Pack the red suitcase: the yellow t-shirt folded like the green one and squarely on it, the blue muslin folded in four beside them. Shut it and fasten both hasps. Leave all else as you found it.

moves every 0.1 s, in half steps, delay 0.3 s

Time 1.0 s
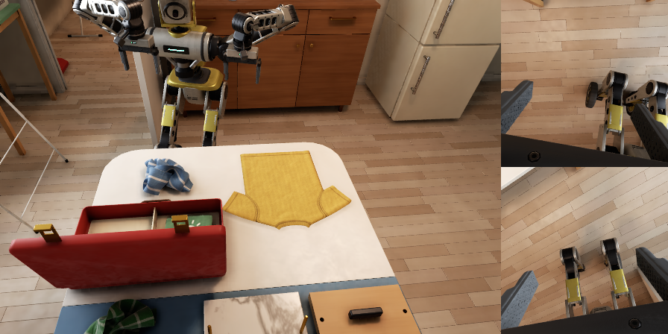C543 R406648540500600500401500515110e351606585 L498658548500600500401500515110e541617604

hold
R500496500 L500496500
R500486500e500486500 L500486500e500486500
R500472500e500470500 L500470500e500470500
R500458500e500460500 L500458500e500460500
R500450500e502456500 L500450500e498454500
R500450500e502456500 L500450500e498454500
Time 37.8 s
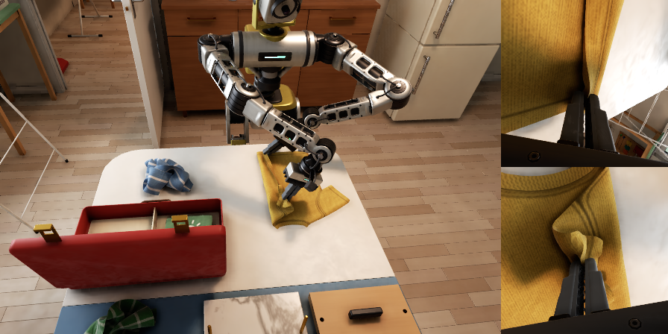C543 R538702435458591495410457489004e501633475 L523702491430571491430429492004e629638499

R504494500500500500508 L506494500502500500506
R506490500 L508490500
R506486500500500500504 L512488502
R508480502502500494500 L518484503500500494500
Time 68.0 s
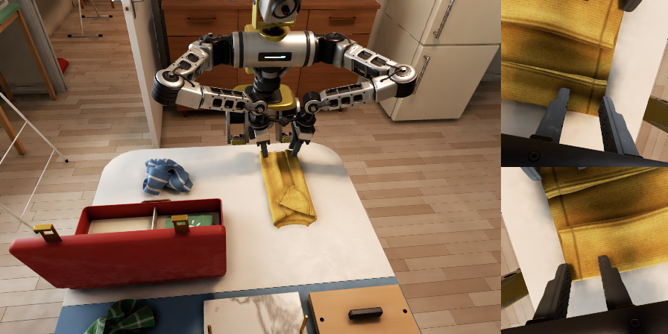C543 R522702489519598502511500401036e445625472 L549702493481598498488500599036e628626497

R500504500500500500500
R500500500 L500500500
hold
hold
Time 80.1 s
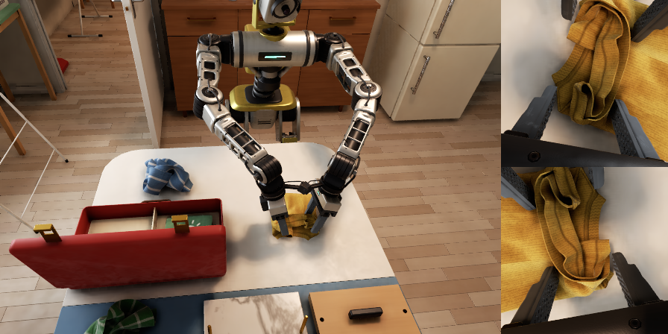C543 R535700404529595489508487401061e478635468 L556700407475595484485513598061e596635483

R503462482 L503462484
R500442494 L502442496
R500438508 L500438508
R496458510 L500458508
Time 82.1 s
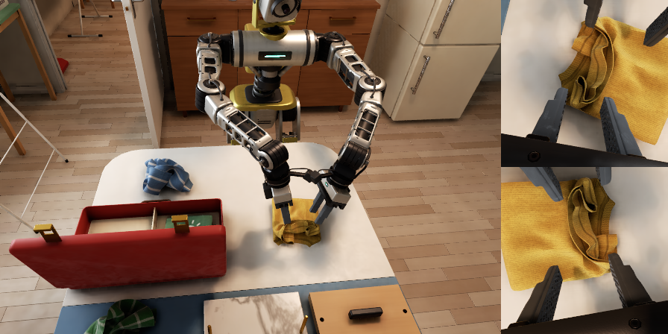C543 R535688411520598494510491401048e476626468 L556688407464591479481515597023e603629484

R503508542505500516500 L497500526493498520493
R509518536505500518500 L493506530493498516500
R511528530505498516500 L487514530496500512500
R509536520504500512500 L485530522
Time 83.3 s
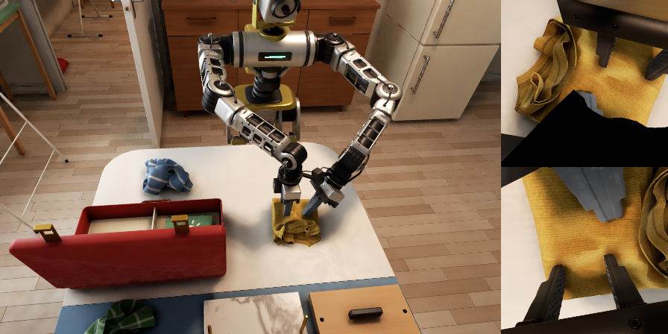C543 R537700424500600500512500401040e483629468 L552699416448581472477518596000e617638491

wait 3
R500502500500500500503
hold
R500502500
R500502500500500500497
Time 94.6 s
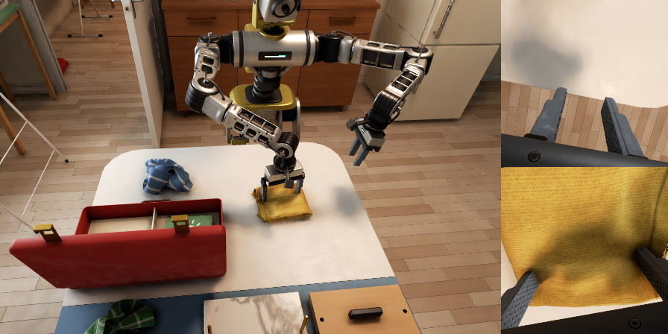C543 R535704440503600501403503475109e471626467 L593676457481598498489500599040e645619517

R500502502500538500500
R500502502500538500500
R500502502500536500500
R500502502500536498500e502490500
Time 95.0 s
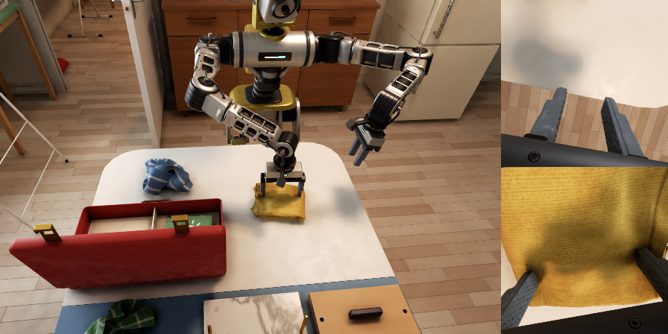C543 R535704441503600500400503502109e471626467 L593676457481598498489500599040e645619517

R500502502500536498500
R500502502500536500500
R498502502500536500500
R498502502500536500500
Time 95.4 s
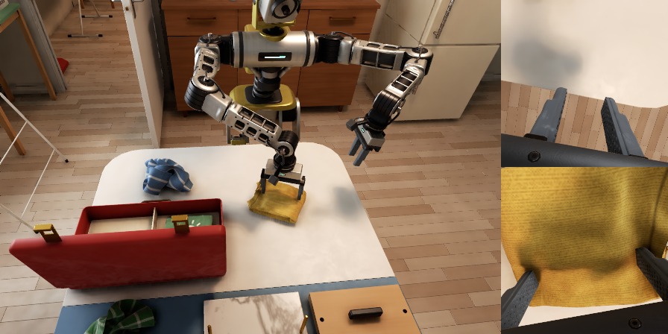C543 R535704441503600499404503529109e471624467 L593676457481598498489500599040e645619517

R498502500500536500500
R500502500500534500500
R500502502500532500500
R500502502500532500500
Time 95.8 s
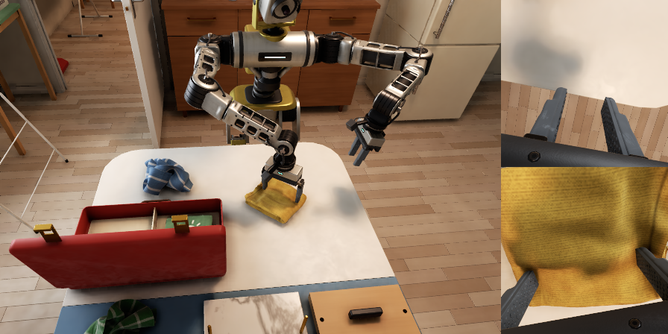C543 R535704442503600499417503556109e471624467 L593676457481598498489500599040e645619517

R500502502498534500500
R500502502498534500500
R500502502500532500500
R500502502500530500500e506490500
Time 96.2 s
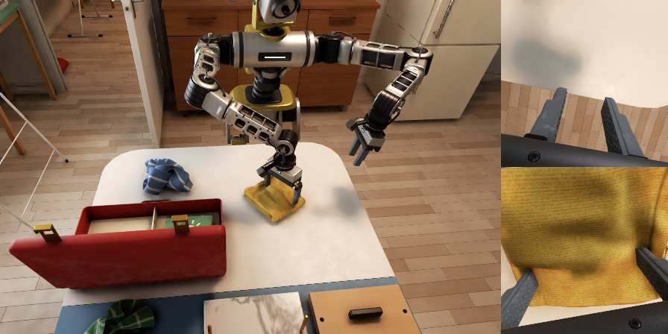C543 R535704442502600498431503573109e471623467 L593676457481598498489500599040e645619517

R500502502500530500500
R500502502500530500500
R500502500500530500500
R500502500500528500500
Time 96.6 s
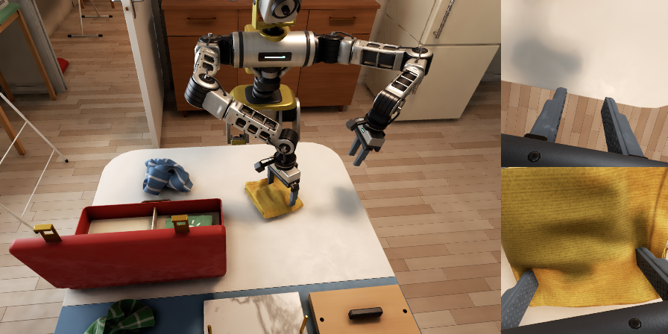C543 R535704443501600498450503587109e472622467 L593676457481598498489500599040e645618517

R500502502500526500500
R500502502498526500500
R500502500498526500500
R500502500500524500500
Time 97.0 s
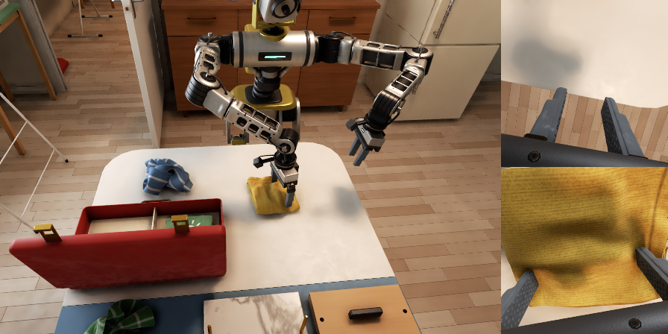C543 R535704443501600498472502596109e472622467 L593676457481598498489500599040e645619517

R500502500500516500500
hold
hold
hold
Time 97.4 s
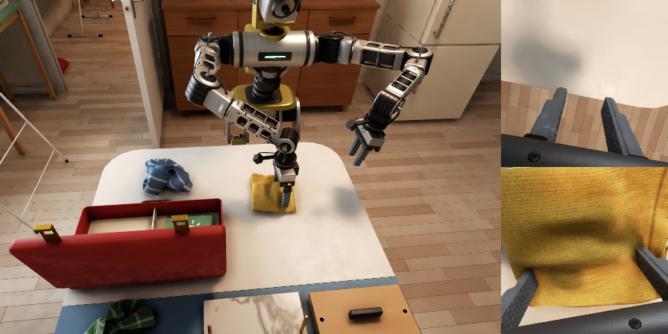C543 R535704443500600497487503599109e472622467 L593676457481598498489500599040e645619517

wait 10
R500476500 L504500500
R500452500500498500497 L508498500
R502450500500494500500 L508496500
R500460500500490500500e492474504 L508496500500498500503
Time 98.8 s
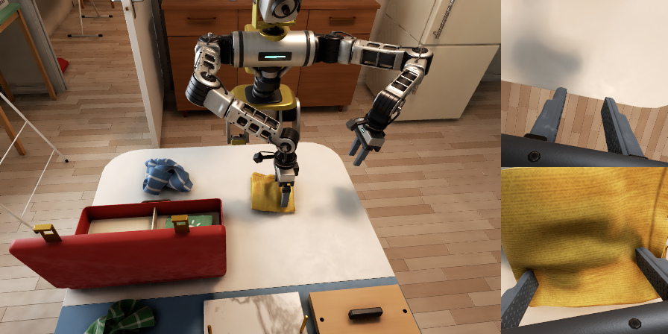C543 R535700443500600497488503599109e472621468 L593676457481598498489500599040e645619517

R500468500500484498500e496478502 L508498498
R502472498500478498497 L510496498
R504476500502474500500 L510496500
R502478498500474500497 L510496500
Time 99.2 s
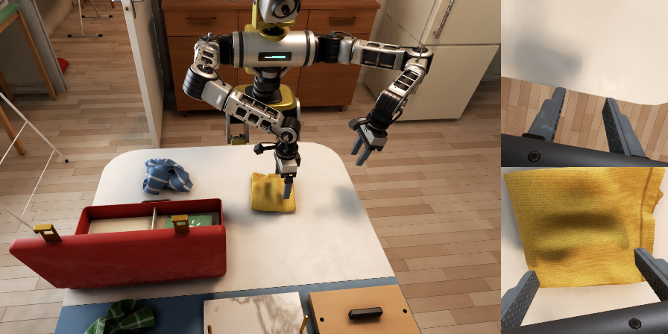C543 R535692443501600497479503598103e470615468 L595675457481598498488500599043e645619518

R504480498500474500500 L508496500
R504480500500474498497 L508496498500500498503
R506482500502472498500 L510496498
R504484498502470500496 L508494498
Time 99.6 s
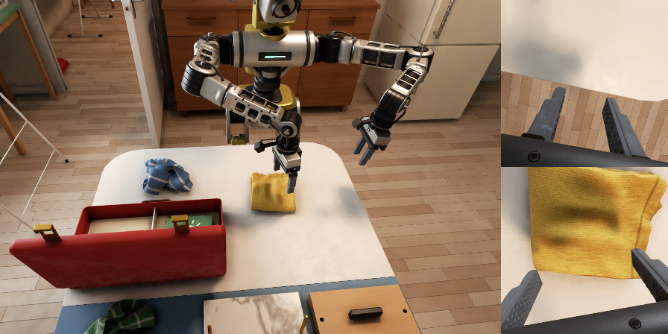C543 R536688443502600498462503592100e469614468 L597675457481598498488500599043e646618519

R506486500500470500500 L508494496
R506486500500470500497 L508494496
R506486498500470498500 L508494498
R506486498502468498500 L506494498500500500503
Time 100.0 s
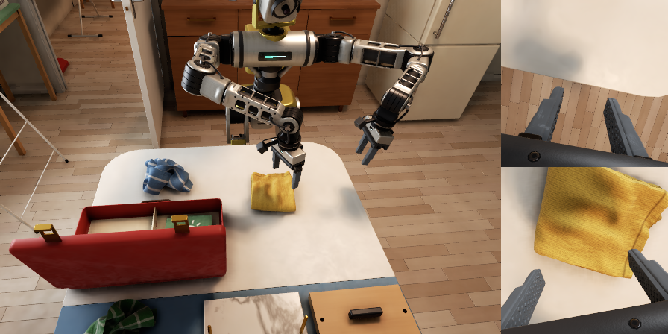C543 R537684443503600499443503582093e469614468 L599673456481598498488500599046e646618519

R504488500500468500500e502492502 L504494496
R506488500498466498495 L504494496500500500503
R506486500498466498500 L502494496
R506488500498466498500 L500494496
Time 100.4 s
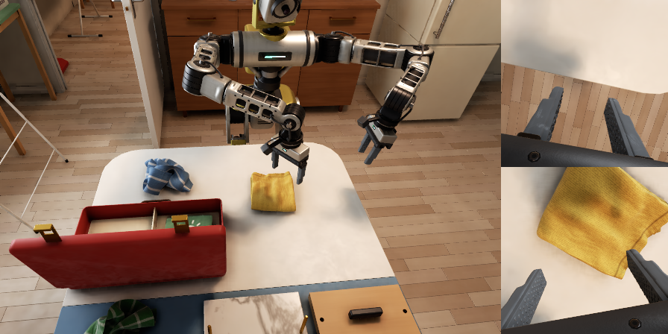C543 R538681443504600500423503563085e470613468 L600672456481598498488500599050e646618520

R506488498498464498500 L500492494
R506488498498464498496 L500490492
R506488500498464498500 L500490490
R504490500498464498500 L502490490
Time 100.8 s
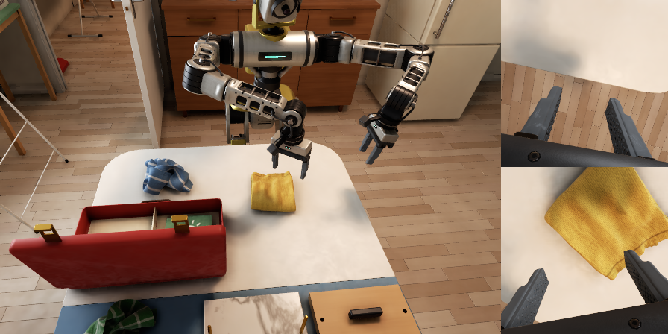C543 R539678443506600500410505543085e470613468 L601670455481598498488500599050e646617519

R506490498498464498500 L502488490
R506490498498464498495e504494502 L500488490e496488494
R506490500496464498500 L500490490
R506490500496464498500 L500494490
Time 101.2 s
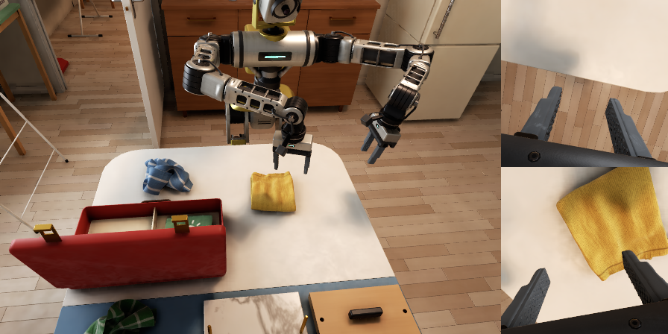C543 R541676442507600500402507517081e470613468 L601668453481598498488500599050e645617518

R508492500498462498500 L502496492
R508492498498462498495 L502498494
R508492500498464498500 L500498496
R508492500498464498500 L498498496
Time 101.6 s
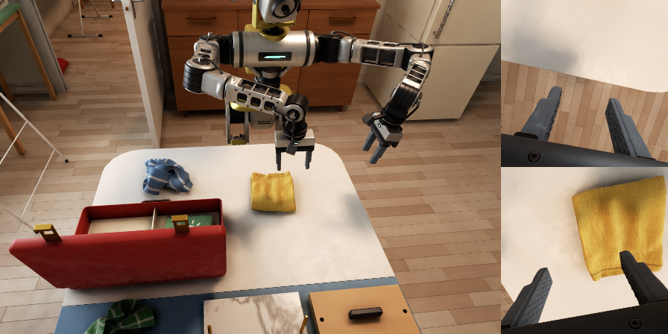C543 R542674442509600500401509488076e470613468 L601666450481598498488500599050e644615516

R508492500498464498500 L496500496
R508492498496464498496 L496500496
R508494498496464498500 L496500496
R510494500496464498500e508496500 L494500496
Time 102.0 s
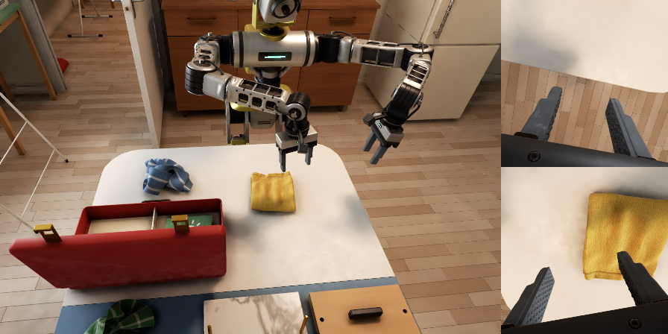C543 R544672442510599501408510461071e471614468 L601666450481598498488500599050e643615515

R510494500496466498500e508496500 L492502496
R510494500494466498496e506498500 L492500498
R510494500494466496500e502500500 L492500498
R512492500496466496500 L490500496
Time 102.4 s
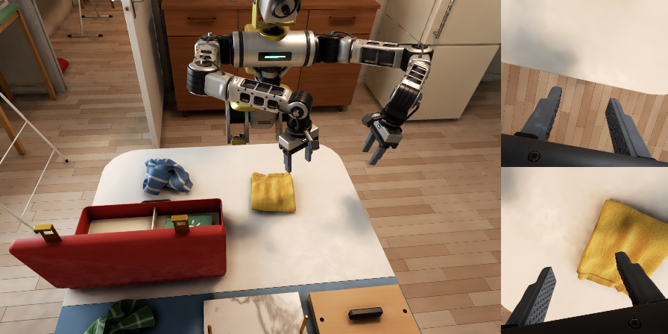C543 R546670442512599501424510435063e472614468 L599666449481598498488500599050e642615514

R512494500496468498500 L490500496
R510496500496468498496 L488500498
R510496500496468498500 L488500498
R512496500496470498500 L488500496
